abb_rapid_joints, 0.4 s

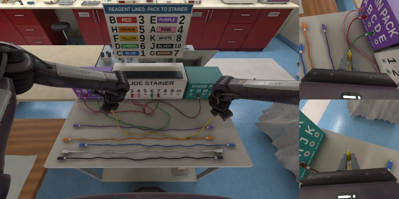R joints 99 47 -129 95 -67 -28 25, 524 -391 72, 27 -47 -84, -91 -42 -5, 12. L joints 100 20 -130 88 -74 -15 49, 548 242 81, 26 47 -85, 93 -36 8, 12. Torso joints 816. Base. Head 0 50. Camera 134 -1 662, 64 0 -77, 0 -100 0
T_ROB_R: MoveAbsJ [98.8,47.4,-129.0,95.3,-67.3,-28.5,25.1], vmax, fine, tool0;
T_ROB_R: g_MoveTo 12.1;
T_ROB_L: MoveAbsJ [99.8,19.6,-130.1,87.7,-73.9,-14.6,49.3], vmax, fine, tool0;
T_ROB_L: g_MoveTo 12.3;
Set_torso [815.8];
Set_base [0.0,0.0,0.0];
Set_head [-0.1,50.1];

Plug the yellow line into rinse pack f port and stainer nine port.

T_ROB_R: MoveAbsJ [97.1,55.7,-122.5,98.2,-53.6,-31.2,-4.8], vmax, fine, tool0;
T_ROB_R: g_MoveTo 0.0;
T_ROB_L: MoveAbsJ [100.4,11.7,-128.1,88.1,-64.0,-19.5,37.9], vmax, fine, tool0;
T_ROB_L: g_MoveTo 0.1;
Set_torso [816.8];
Set_base [-0.1,0.0,0.0];
Set_head [0.1,50.0];
